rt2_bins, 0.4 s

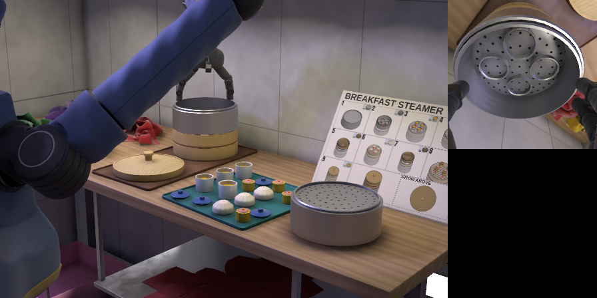R 897 -242 1033, 32 19 -93, -42 91 4, 144, tips 0 -84 176, 15 82 178, -15 82 178. Base. Camera -1016 -1062 1455, 89 35 -28, 37 -93 0

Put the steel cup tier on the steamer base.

0 138 137 127 128 126 131 14 128 128 128 128 128 128 128 128 128 128 128 128
